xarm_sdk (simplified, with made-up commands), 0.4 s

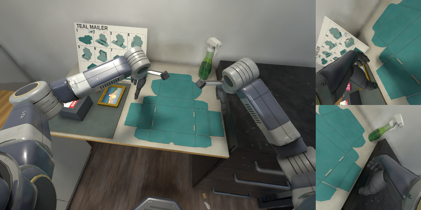R 533 -198 1051, -15 -23 -96, 99 1 -15, 73, tips 15 -3 124, 21 86 125, 4 86 125, -13 86 122, -28 86 109. L 576 166 1033, -15 24 -96, -99 0 15, 73, tips 15 2 124, 21 -87 125, 4 -86 125, -12 -86 122, -27 -83 111. Base. Head 8 52. Camera 109 10 1539, 61 9 -79, 14 -99 0
right.set_servo_cartesian([532.9, -198.4, 1051.1, -171.0, 13.3, 92.5])
right.set_gripper_position(651)
right.move_thumb(15.3, -2.6, 124.1)
right.move_index(20.8, 86.0, 124.9)
right.move_middle(4.0, 85.8, 125.1)
right.move_ring(-12.5, 86.2, 121.5)
right.move_little(-27.8, 86.3, 109.1)
left.set_servo_cartesian([575.8, 165.8, 1032.9, 170.8, 13.8, -92.0])
left.set_gripper_position(650)
left.move_thumb(15.0, 2.1, 124.2)
left.move_index(20.8, -86.7, 125.4)
left.move_middle(4.1, -86.1, 125.2)
left.move_ring(-12.5, -86.0, 121.5)
left.move_little(-27.0, -83.5, 110.7)
base.move(0.0, 0.0, 0.0)
head.move(8.0, 51.9)

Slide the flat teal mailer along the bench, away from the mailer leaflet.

right.set_servo_cartesian([576.7, -188.9, 1033.2, -170.7, 13.9, 92.5])
right.set_gripper_position(540)
right.move_thumb(15.3, 9.2, 124.3)
right.move_index(20.8, 82.3, 124.9)
right.move_middle(4.0, 83.8, 125.1)
right.move_ring(-12.6, 85.7, 121.5)
right.move_little(-27.8, 86.4, 109.0)
left.set_servo_cartesian([575.8, 165.7, 1032.9, 170.8, 13.7, -92.0])
left.set_gripper_position(538)
left.move_thumb(15.0, -9.4, 124.3)
left.move_index(20.8, -83.0, 125.4)
left.move_middle(4.1, -83.6, 125.2)
left.move_ring(-12.5, -84.8, 121.4)
left.move_little(-27.5, -87.2, 109.6)
base.move(0.1, -0.1, 0.0)
head.move(7.9, 51.9)
